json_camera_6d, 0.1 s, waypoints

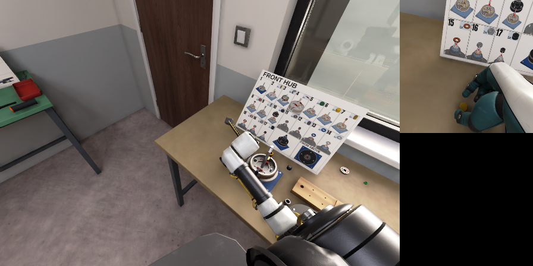R 167 50 811, -31 35 88, 78 -44 45, 12, tips 15 27 125, 15 66 126, 7 43 74, -9 41 66, -22 39 59. Base. Head -27 46. Camera 653, 0 -69 -73
{"arm": {"position": [0.167, 0.050, 0.811], "rotation": [-0.542, -0.829, 0.136, 0.781, -0.438, 0.446], "gripper": 0.012, "thumb": [0.015, 0.027, 0.125], "index": [0.015, 0.066, 0.126], "middle": [0.007, 0.043, 0.074], "ring": [-0.009, 0.041, 0.066], "little": [-0.022, 0.039, 0.059]}, "base": [0.000, 0.000, 0.000], "head": [-0.472, 0.804]}

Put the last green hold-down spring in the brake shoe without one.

{"arm": {"position": [0.167, 0.043, 0.804], "rotation": [-0.544, -0.827, 0.140, 0.781, -0.438, 0.446], "gripper": 0.013, "thumb": [0.015, 0.027, 0.124], "index": [0.015, 0.066, 0.126], "middle": [0.006, 0.043, 0.074], "ring": [-0.009, 0.041, 0.066], "little": [-0.021, 0.039, 0.059]}, "base": [0.001, 0.000, 0.001], "head": [-0.475, 0.804]}
